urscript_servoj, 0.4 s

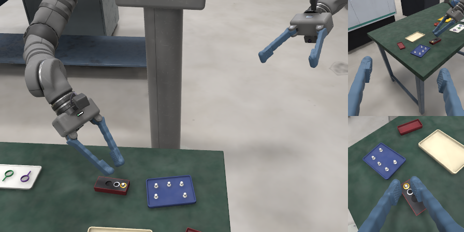R joints 48 18 -42 74 -136 74 -52, 696 -22 75, 35 63 -70, 88 -48 1, 18. L joints -48 55 49 132 112 -43 140, 433 380 243, 79 -51 -34, -60 -74 -29, 124. Camera 1200 181 639, -78 -9 -62, -12 99 0
servoj([0.8429, 0.3222, -0.7356, 1.2925, -2.3691, 1.2870, -0.9160]) # right
rq_move(217) # right
servoj([-0.8460, 0.9566, 0.8564, 2.3077, 1.9592, -0.7444, 2.4499]) # left
rq_move(0) # left

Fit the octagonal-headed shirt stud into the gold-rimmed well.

servoj([0.8451, 0.4598, -0.7147, 1.4814, -2.3397, 1.3815, -0.8652]) # right
rq_move(132) # right
servoj([-0.8463, 0.9571, 0.8565, 2.3079, 1.9575, -0.7440, 2.4515]) # left
